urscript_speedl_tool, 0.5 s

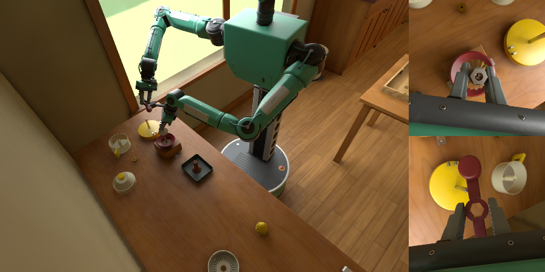R -411 906 1059, -26 87 -42, -68 -48 -56, 34. L -301 927 884, -51 86 -4, -6 1 100, 22. Base. Camera 1126, -6 76 65, 100 8 0

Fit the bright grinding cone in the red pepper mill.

speedl(in_tool([0.000, 0.000, 0.000, 0.00, 0.00, 0.00]), a=5) # right
rq_move(208) # right
speedl(in_tool([-0.019, -0.001, 0.030, 0.00, 0.00, 0.00]), a=5) # left
rq_move(227) # left
set_base([0.000, 0.000, 0.000])
